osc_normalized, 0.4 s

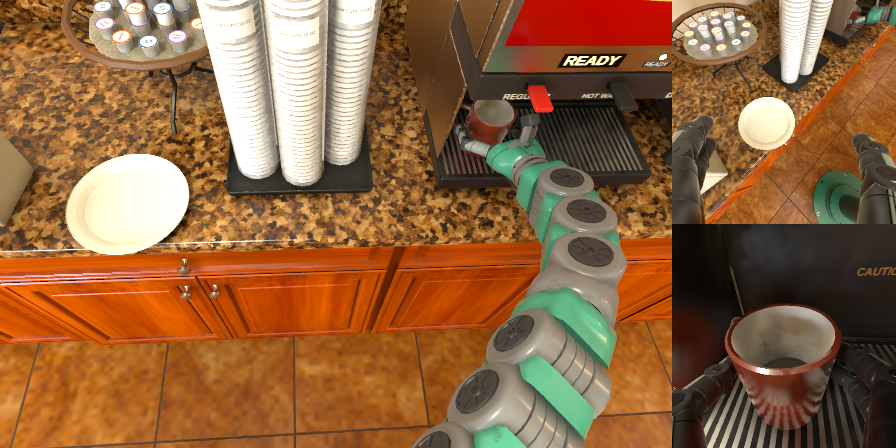R 986 -109 116, 76 55 -36, 59 -81 0, 81, tips 0 -50 146, 12 49 147, -12 49 147. L 417 446 376, 65 -24 -72, -35 -94 -1, 126, tips 0 75 145, 12 -74 147, -12 -74 147. Camera 345 -68 731, 46 18 -87, 42 -91 4

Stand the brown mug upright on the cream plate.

[0.000, -0.001, 0.000, 0.000, 0.000, 0.000, -0.14, 0.000, 0.042, 0.000, 0.000, -0.027, 0.000, 0.000, -0.023, 0.000, 0.000, 0.000, 0.000, 0.000, 0.000, 0.000, -1.00, 0.000, 0.000, 0.000, 0.000, 0.000, 0.000, 0.000, 0.000, 0.000]
